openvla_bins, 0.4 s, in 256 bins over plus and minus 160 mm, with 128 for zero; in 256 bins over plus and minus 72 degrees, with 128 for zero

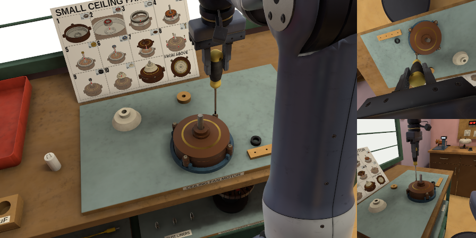R 88 -122 700, 8 67 74, -96 26 -13, 33. Base. Camera 674, -8 -68 -73

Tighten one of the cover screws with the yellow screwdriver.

126 128 128 135 189 194 56 128 128 128
